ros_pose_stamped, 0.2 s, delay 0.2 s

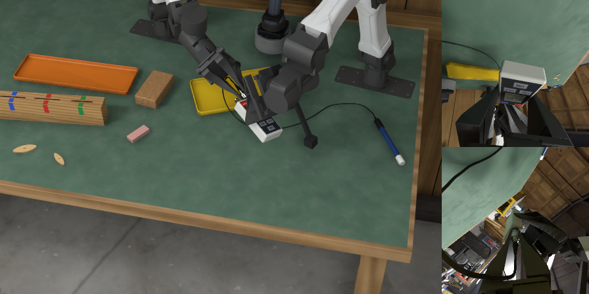R 360 58 131, 51 83 -24, -61 55 57, 14. L 406 111 117, -15 -71 -69, 86 -43 26, 55. Camera 1505 527 1250, -63 -29 -72, -39 92 -4
right_pose: {position: {x: 0.3596, y: 0.0580, z: 0.1310}, orientation: {x: -0.151, y: 0.773, z: 0.452, w: 0.419}}
right_gripper: {position: 0.0137}
left_pose: {position: {x: 0.4060, y: 0.1110, z: 0.1165}, orientation: {x: 0.808, y: 0.440, z: -0.253, w: 0.299}}
left_gripper: {position: 0.0545}

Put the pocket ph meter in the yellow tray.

right_pose: {position: {x: 0.3609, y: 0.0591, z: 0.1298}, orientation: {x: 0.153, y: 0.774, z: 0.574, w: 0.220}}
right_gripper: {position: 0.0037}
left_pose: {position: {x: 0.4069, y: 0.1126, z: 0.1162}, orientation: {x: 0.808, y: 0.442, z: -0.251, w: 0.299}}
left_gripper: {position: 0.0444}
